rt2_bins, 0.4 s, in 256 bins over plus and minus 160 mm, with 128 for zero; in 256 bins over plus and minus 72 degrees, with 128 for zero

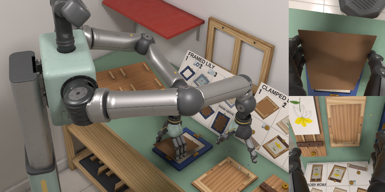R 660 -274 234, -1 0 -100, -47 88 0, 126, tips 0 -82 141, 23 80 144, 0 80 143, -23 79 144. L 453 -36 70, -14 -9 -99, -47 88 -2, 125, tips 0 71 145, 23 -71 145, 0 -71 145, -23 -71 145. Base. Camera -1 -1373 1443, 20 77 -61, 97 -25 -1

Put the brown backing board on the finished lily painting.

0 128 128 128 128 128 128 0 128 128 128 128 128 128 128 128 128 128 128 128 153 138 116 129 126 128 34 128 128 128 128 128 128 128 128 128 128 128 128 128 128 128
